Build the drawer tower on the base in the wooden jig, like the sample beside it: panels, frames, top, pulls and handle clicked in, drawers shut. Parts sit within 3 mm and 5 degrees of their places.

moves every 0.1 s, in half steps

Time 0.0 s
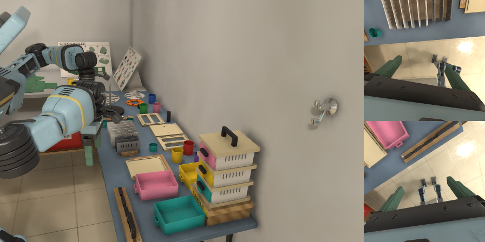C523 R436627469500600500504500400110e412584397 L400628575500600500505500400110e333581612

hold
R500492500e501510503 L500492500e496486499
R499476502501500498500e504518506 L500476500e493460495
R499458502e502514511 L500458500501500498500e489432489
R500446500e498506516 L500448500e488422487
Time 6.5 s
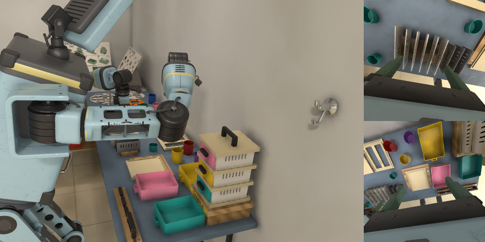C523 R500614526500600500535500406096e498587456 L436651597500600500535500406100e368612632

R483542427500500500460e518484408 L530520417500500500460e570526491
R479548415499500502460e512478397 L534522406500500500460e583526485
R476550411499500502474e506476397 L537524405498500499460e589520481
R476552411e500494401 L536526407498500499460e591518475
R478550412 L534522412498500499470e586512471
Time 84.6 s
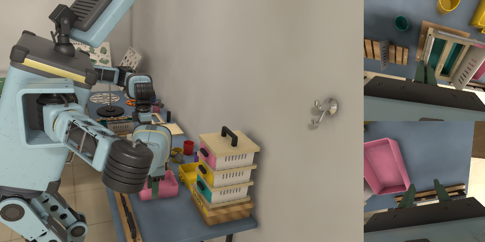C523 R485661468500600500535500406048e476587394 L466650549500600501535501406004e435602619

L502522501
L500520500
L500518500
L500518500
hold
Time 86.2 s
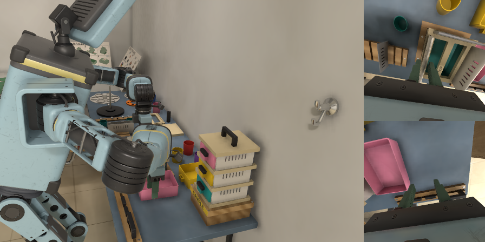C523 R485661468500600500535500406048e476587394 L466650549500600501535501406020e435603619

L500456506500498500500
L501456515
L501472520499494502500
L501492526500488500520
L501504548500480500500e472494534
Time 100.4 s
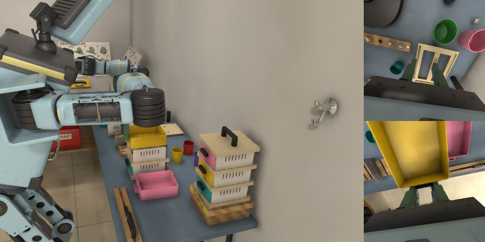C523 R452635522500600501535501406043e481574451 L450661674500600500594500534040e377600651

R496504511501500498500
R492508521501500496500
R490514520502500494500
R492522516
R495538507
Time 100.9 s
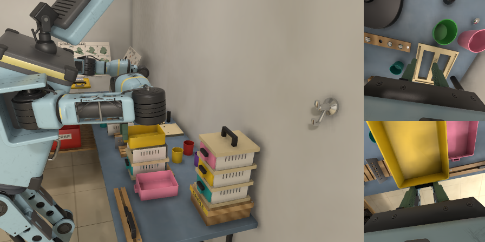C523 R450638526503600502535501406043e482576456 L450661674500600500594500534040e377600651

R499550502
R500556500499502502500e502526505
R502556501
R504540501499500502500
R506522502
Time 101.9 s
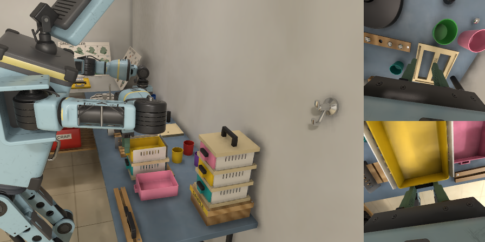C523 R452653527501600501534501406043e482584457 L450661674500600500594500534040e377600651

hold
R500502500500500500511
hold
hold
hold
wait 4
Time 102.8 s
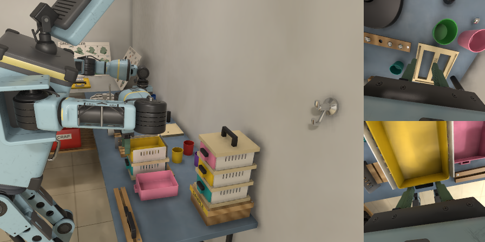C523 R452653527500600501534501406054e482584457 L450661674500600500594500534040e377600651

R500484500 L500500500500506500500
R500470500 L503500499500514500500
R500462494 L506500496500524500500
R503466486 L507500492500532500500
R507482464 L507500492500536500500
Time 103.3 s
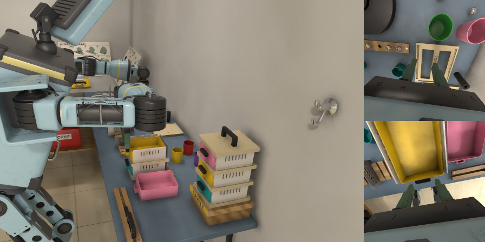C523 R452646526501600501534501406054e482580455 L451661673500600500598500518040e377600651

R510502440499500502494 L507500492500538500500
R515512418e491502413 L507500492500538500500
R517516406e484502397 L507498492500538500500
R519518402e476504390 L507500492500538500500
R517520401 L507502492500538500500
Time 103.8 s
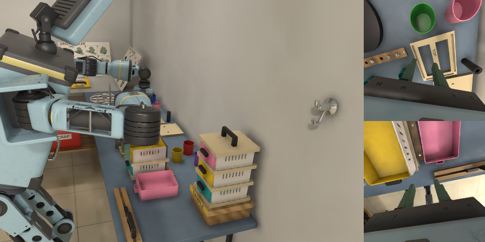C523 R456649504500600501534501406048e478581431 L453662671500600500598500482040e379600651

R517516401 L508498495500538500500
R517516401 L508498495500538500500
R517518400 L507500492500536500500
R519518402 L507500492500536500500
R518518404 L507500494500538500500
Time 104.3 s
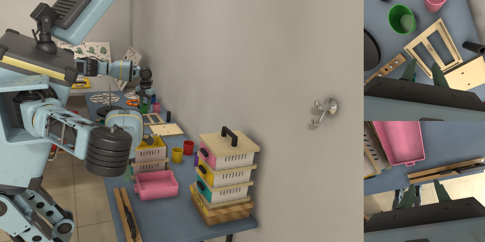C523 R460653476500600501535501406048e462584400 L455661669501600500586500449040e380601650

R516524408498500499500 L507500494500538500500e507492498
R514538426 L507500494500538500500
R509550448 L509500493498538499500
R505550470 L507504492499538502500
R502538488 L508500495500536500500
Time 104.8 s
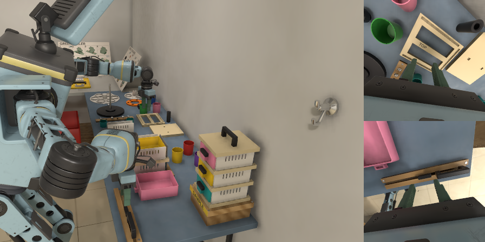C523 R463664459500600500535500406048e446587387 L457661667500600500562500421040e382600649

R501520498 L508500495500536500500
L507500492500538500500
L507500492500538500500
L507500494500538500500
L507500494500538500500
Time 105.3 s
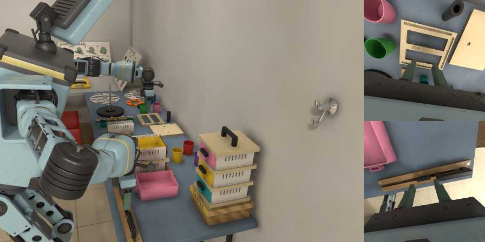C523 R463667458500600500535500406048e447588387 L459661665501600500530500405040e384600649

L507500494500538500500
L507500492500538500500
L509500493500538500500
L509500493500536500500
L507500492500536500500e507494498
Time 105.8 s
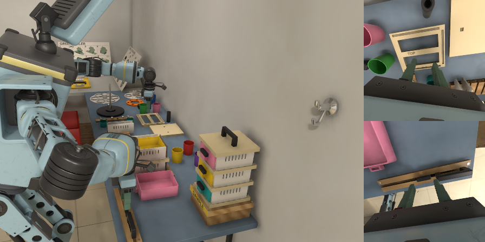C523 R463667458500600500535500406048e447588387 L462661663501600500494500400040e386600648

L507500494500538500500e506492500
L507498494498538499500
L507500492500538500500
L509498493500538500500
L507502492500538500500
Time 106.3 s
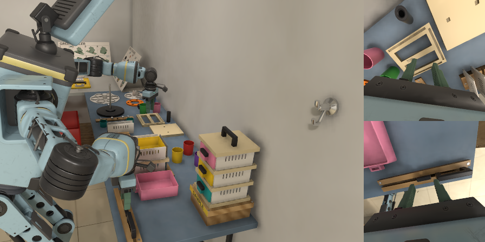C523 R463666458500600500535500406048e447588387 L463661661501600500459500409040e388599647

L507500494500538500500
L507500492500538500500
L509500493500536500500
L507500492500536500500
L507500494500538500500
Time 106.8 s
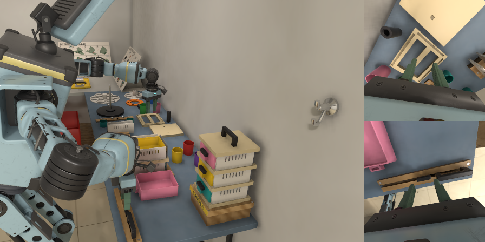C523 R463667458500600500535500406048e447588387 L465661659501600500430501429040e389600646

L507500494500538500500
L507500494500538500500
L507500492500536500500
L507500492500534500500
L506500496500526500500e507492498
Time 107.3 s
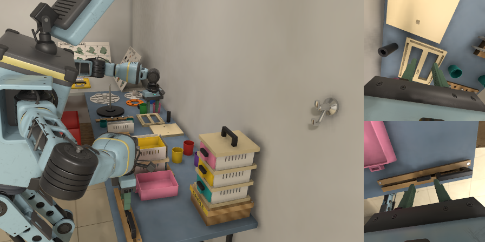C523 R463667458500600500535500406048e447588387 L467661657501600500410501457040e391600646

L503500499500516500500
L500500500500508500500
hold
L500500500
hold
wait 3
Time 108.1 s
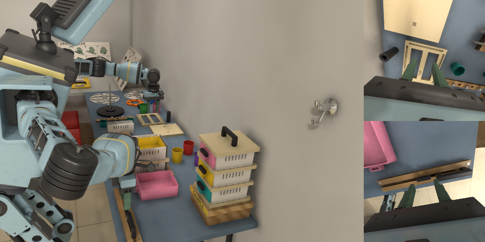C523 R463667458500600500535500406048e447588387 L468661657501600500406501465040e392599645

L500516500
L501534498
L501558498
L500572500
L498566499
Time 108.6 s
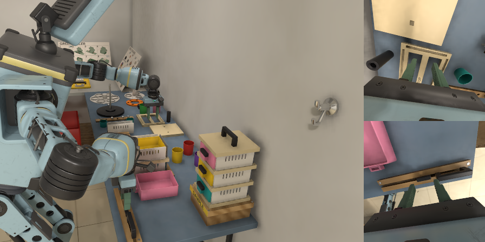C523 R463667458500600500535500406048e447588387 L468673657500600500407500464040e393604643

L500542500
L501520498
L500510500
hold
hold
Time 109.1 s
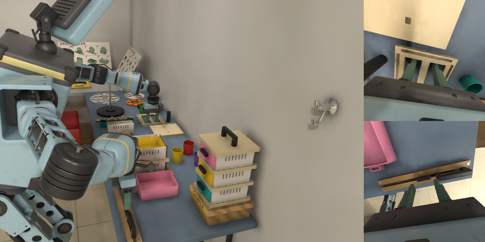C523 R463666458500600500535500406048e447588387 L468679657501600500407501464040e394607642

L500498500500502500460
hold
hold
hold
hold
hold
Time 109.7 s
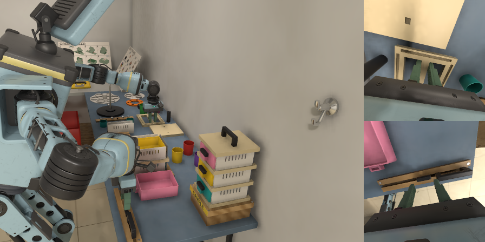C523 R463667458500600500535500406048e447588387 L468679657501600500406501465017e394607642

L500484500500498500500
L500462500500496500500
L500432500500494500500
L500410496498492499500e489458517
L503400482500492500500e492452516
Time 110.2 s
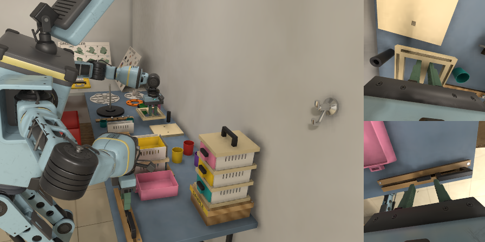C523 R463666458500600500535500406048e447588387 L468665657501600500408501461017e392601645

L506404468499490502500
L508428458499488502500
L509452454500486500500
L507472453500478500500
L509480454500470500500
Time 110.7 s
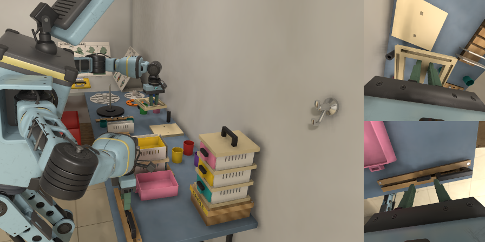C523 R463667458500600500535500406048e447588387 L469648646501600500414501449017e392595646

L512486440500466500500
L514490424500464500500
L515492411499464502500e525498486
L516494408499462502500
L517492406500462500500
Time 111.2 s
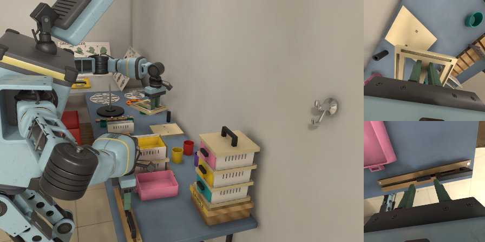C523 R463667458500600500535500406048e447588387 L473645625500600500436500423017e398595643

L517492406500464500500
L518492404500464500500
L516494403500462500500
L515494405500462500500e542500463
L517494406500464500500e544496459
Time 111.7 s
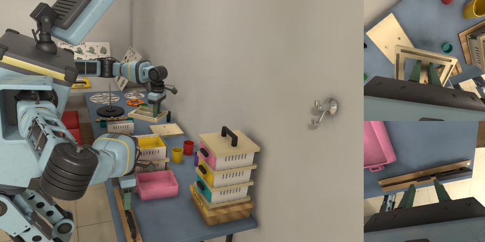C523 R463666458500600500535500406048e447588387 L477644599500600501466501406017e409596634

L518492404498464499500e545498455
L518494404500462500500
L517490406500462500500
L517492406500464500500
L515494405498464499500
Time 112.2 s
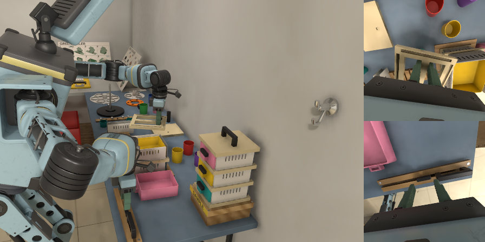C523 R463667458500600500535500406048e447588387 L482642573500600501501501400017e421597620

L516494403500464500500
L516492408500464500500e539494433
L516492414500466500500e533490436
L511494438500476500500
L506498462500486500500
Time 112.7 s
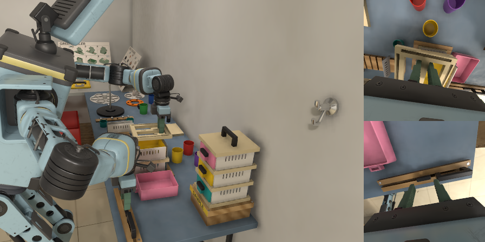C523 R463667458500600500535500406048e447588387 L486640550500600501531501405017e431596603

L503498482498492499500
L501500492498496499500
L501500496
hold
hold
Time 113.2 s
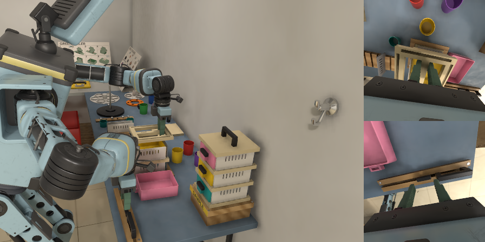C523 R463667458500600500535500406048e447588387 L486640547501600500534500406017e431596600

hold
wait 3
L495502490
L490506477
L485512466
L486514464
